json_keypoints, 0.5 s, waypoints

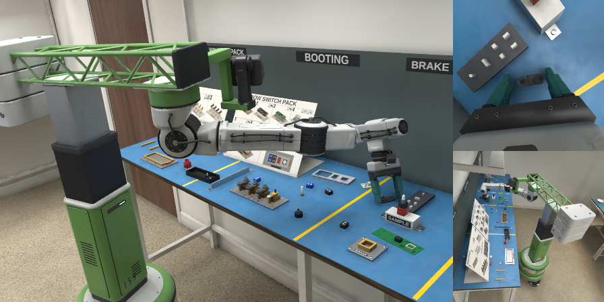R 830 425 869, 25 -27 -93, -74 -67 0, 68. Base. Camera 1060 -894 1581, -51 78 -37, 86 51 -10
{"arm": {"points": [799.8, 456.9, 980.4, 862.3, 454.7, 868.9, 797.0, 395.1, 868.5]}, "base": [0.0, 0.0, 0.000]}

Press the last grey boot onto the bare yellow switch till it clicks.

{"arm": {"points": [799.6, 457.1, 979.7, 847.4, 441.6, 868.0, 811.7, 409.0, 867.8]}}
